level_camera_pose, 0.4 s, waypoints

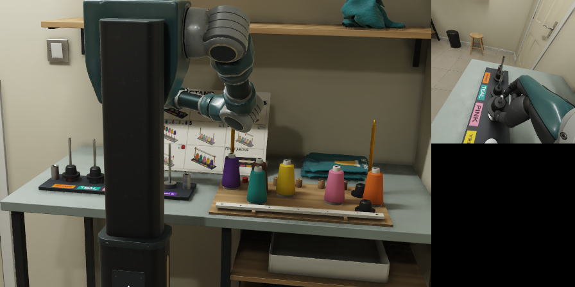R -288 483 1699, -16 92 -37, -92 0 40, 17, tips 14 23 124, 15 66 125, 6 45 62, -10 43 56, -22 42 51. Base. Camera 602, 1 26 97, 100 -2 0
R428621675484592463408500540017t500500500i500500500m500500500r500500500l500500500 B500500500

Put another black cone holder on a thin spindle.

R428635675484592464408500540003t501507499i502493498r500499500l501499500
